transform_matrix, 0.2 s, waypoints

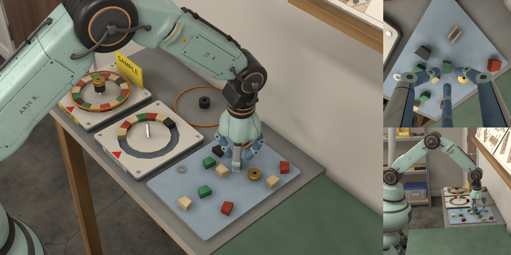R 537 -109 47, 1 0 -100, 23 -97 0, 34, tips 0 -25 147, 22 13 146, -22 13 146. Base. Camera -82 -757 1002, 43 58 -69, 80 -60 -1
matrix: 0.973 0.231 0.008 0.537 0.231 -0.973 -0.001 -0.109 0.007 0.003 -1.000 0.047; gripper: 0.034; thumb: 0.000 -0.025 0.147; index: 0.022 0.013 0.146; middle: -0.022 0.013 0.146
base: 0.000 0.000 0.000

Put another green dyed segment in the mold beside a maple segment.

matrix: 0.974 0.227 0.003 0.537 0.227 -0.974 -0.002 -0.109 0.003 0.002 -1.000 0.040; gripper: 0.035; index: 0.021 0.013 0.146; middle: -0.022 0.013 0.147
